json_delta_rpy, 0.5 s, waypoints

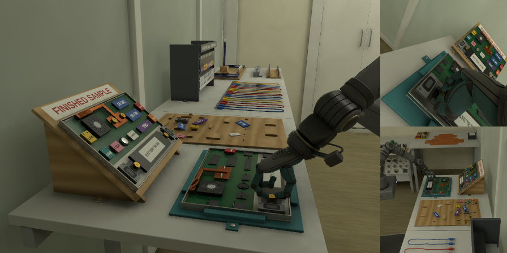R 494 293 785, 0 0 -100, 98 -17 0, 5, tips 15 26 91, 16 49 92, 6 38 59. Base. Camera 622 885 1124, 6 -95 -30, -100 -6 -1

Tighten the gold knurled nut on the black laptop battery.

{"arm": {"position": {"x": -0.2, "y": 0.6, "z": -1.1}, "grip": 0.12, "thumb": {"thumb_x": -1.9, "thumb_y": -3.1, "thumb_z": -0.6}, "index": {"index_x": 1.5, "index_y": 4.7, "index_z": -0.8}, "middle": {"middle_x": 0.0, "middle_y": 0.0, "middle_z": -0.7}}, "base": {"forward": 0.1, "left": 0.1, "turn_left": 0.0}}
